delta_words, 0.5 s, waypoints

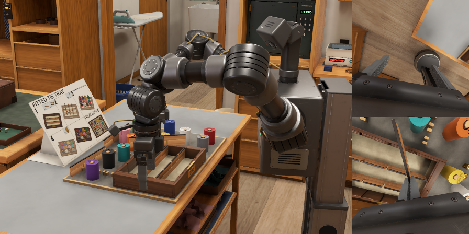R -70 761 1896, 0 100 1, -17 -1 99, 4. L -74 590 1191, 0 100 0, 12 0 99, 110. Base. Camera 894, 0 34 94, 100 0 0

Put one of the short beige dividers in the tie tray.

R right 47 down 11 near 24 cw 31 close 4 L right 0 B500500500
